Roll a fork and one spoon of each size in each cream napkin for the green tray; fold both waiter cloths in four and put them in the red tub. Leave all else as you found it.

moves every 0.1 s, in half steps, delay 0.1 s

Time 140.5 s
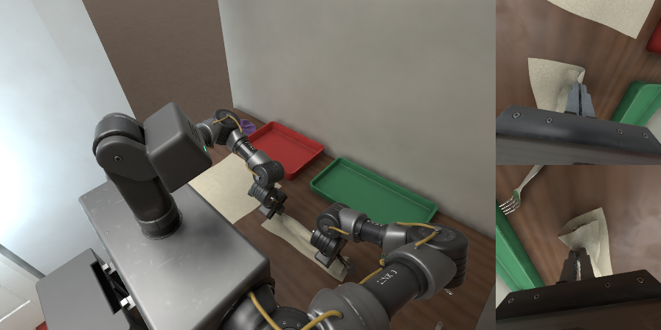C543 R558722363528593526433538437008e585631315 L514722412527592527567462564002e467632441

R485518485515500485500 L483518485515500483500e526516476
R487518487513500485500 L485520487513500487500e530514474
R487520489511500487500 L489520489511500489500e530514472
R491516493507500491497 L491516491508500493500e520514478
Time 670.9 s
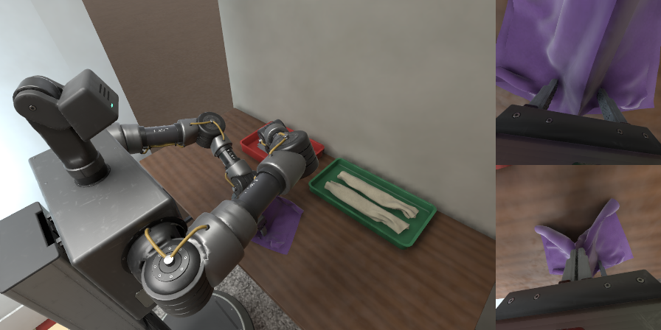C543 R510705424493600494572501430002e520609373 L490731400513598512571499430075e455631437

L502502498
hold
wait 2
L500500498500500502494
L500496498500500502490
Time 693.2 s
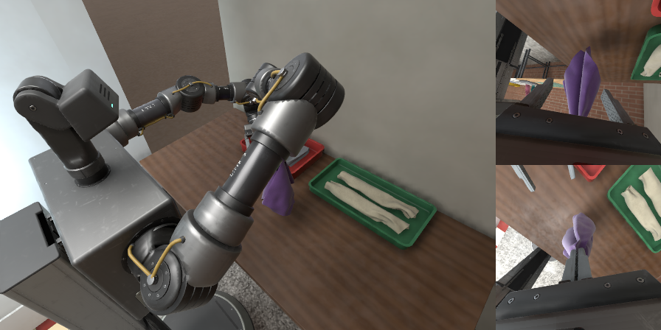C543 R513647415500600503599499516002e521555352 L501674449515558420599498517091e438608463

R494498494494490500500 L512496497484490501500
R498498496496494500500 L506496498492494499500
hold
L500500500
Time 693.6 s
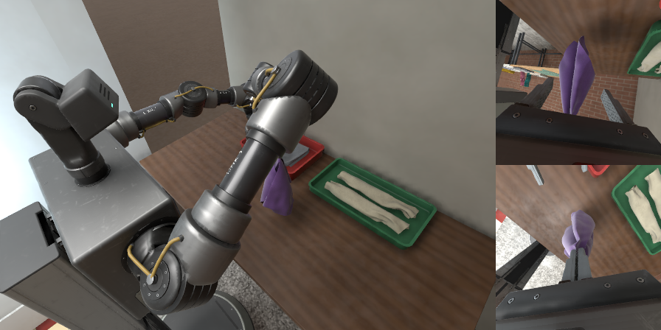C543 R512647414500600500598500522002e518555354 L503673449519550416597500522091e439613462

R498500500
hold
hold
hold
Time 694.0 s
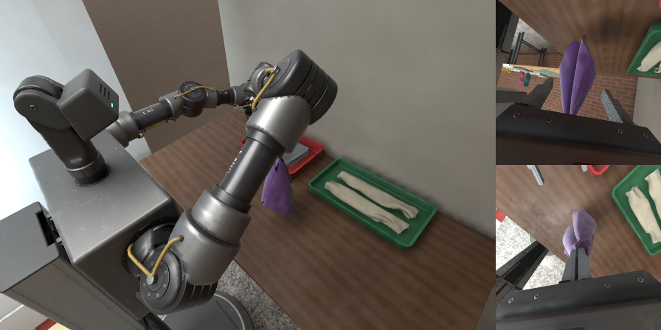C543 R512647414500600500598500522002e518555354 L503673449520550416597500523091e439613462

hold
hold
hold
hold
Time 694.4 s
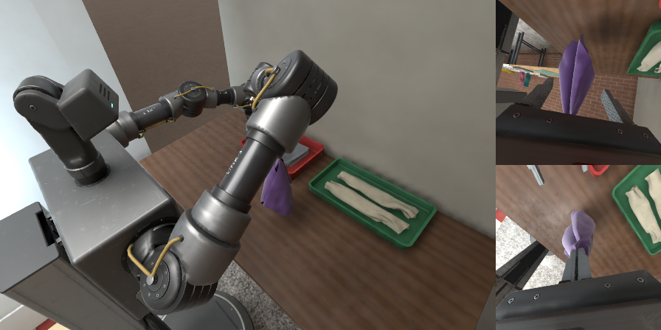C543 R512647414500600500598500522002e518555354 L503673449520550416597500523091e439613462

hold
hold
hold
hold
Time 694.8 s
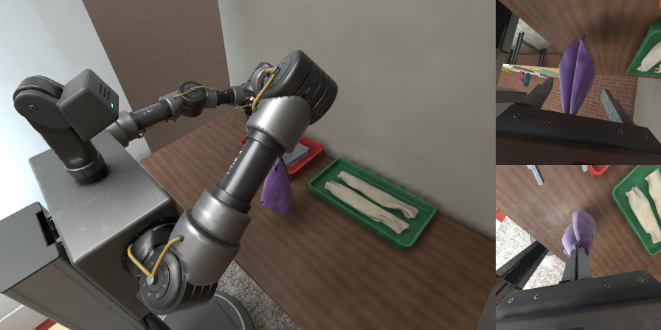C543 R512647414500600500598500522002e518555354 L503673449520550416597500523091e439613462

hold
hold
hold
hold
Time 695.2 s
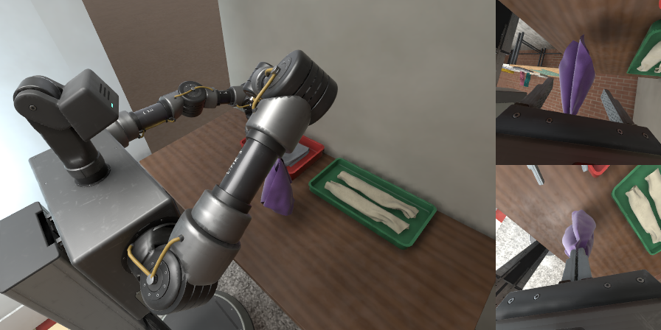C543 R512647414500600500598500522002e518555354 L503673449520550416597500523091e439613462

hold
hold
hold
hold
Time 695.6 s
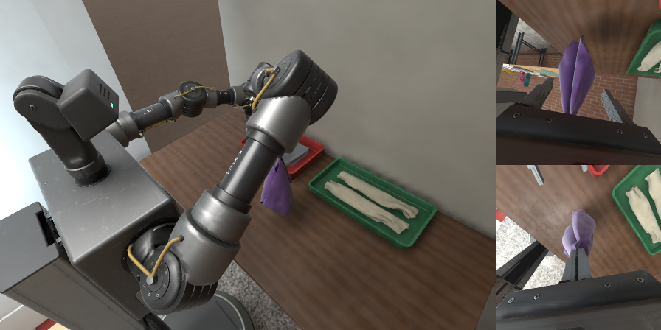C543 R512647414500600500598500522002e518555354 L503673449520550416597500523091e439613462

hold
R500494500 L500502498498500500496
R500484500 L500506496496500500493
R500470500 L500512494492500499500
R500460498 L499516492488500497497
R500452500 L501520490486500497500
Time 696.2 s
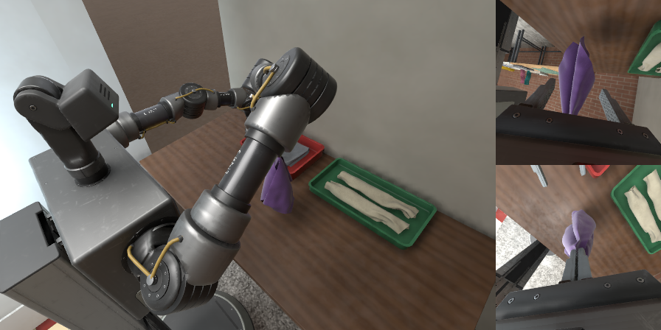C543 R512644414500600500598500522002e518553353 L503675448520547414597500523081e439615462

R500450500 L501522490486500497497
R500450500 L501522490486500497500
R500448498 L501522490486500497497
R500448500500498500500 L501522488486500497500
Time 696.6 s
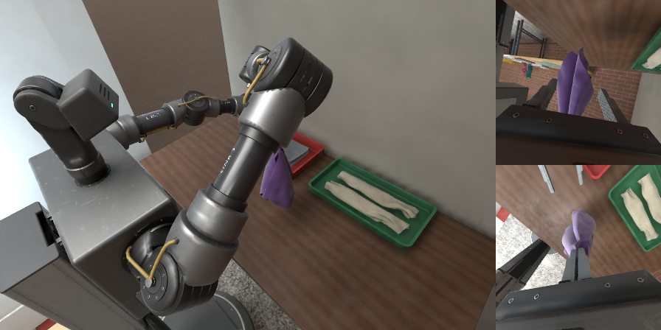C543 R512634414500600500598500522002e515548351 L504679446521539410597500522075e440621460

R500448500 L501522488486498497497
R500450498 L499522490486498497500
R500448498 L501522490486500495500
R500450500 L501522490486500495500
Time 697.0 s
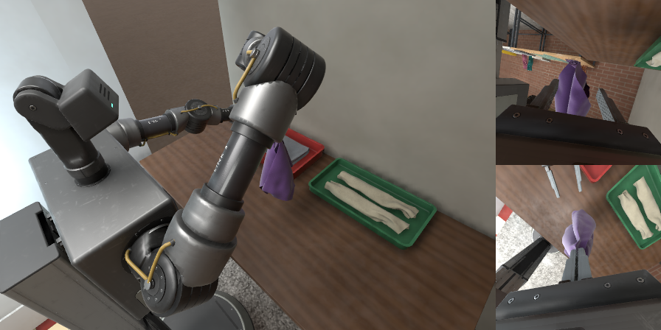C543 R512625414500600500597500523002e511544349 L504683444522530407597501523072e440629458

R500454500 L501520490486500497500
R500464500 L499514492490498499500e495532490
R498474500 L500510494492500499500e492522499
Le492510503
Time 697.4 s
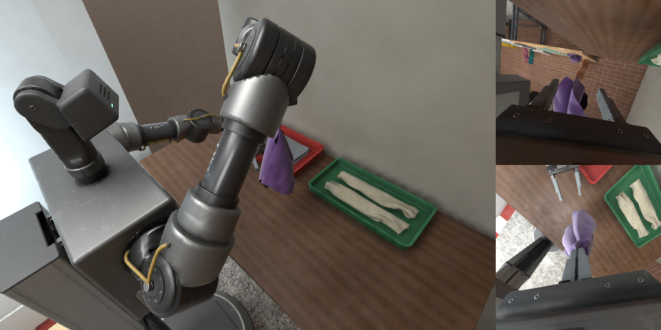C543 R512617414500600500597500523002e507540348 L504686442522522405597501523072e441637454

R500494500 L500504500
hold
hold
hold
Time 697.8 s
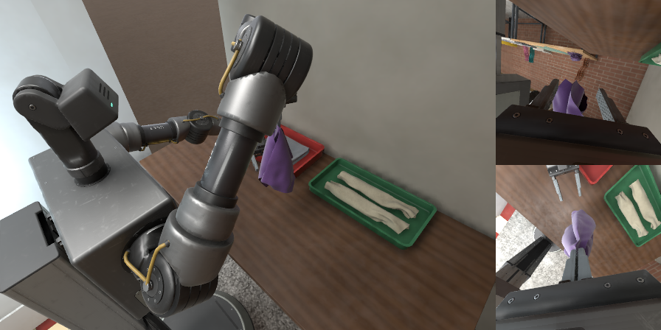C543 R512616414500600500597500523002e506539348 L504687442522520405597500522072e440638454

hold
hold
hold
hold
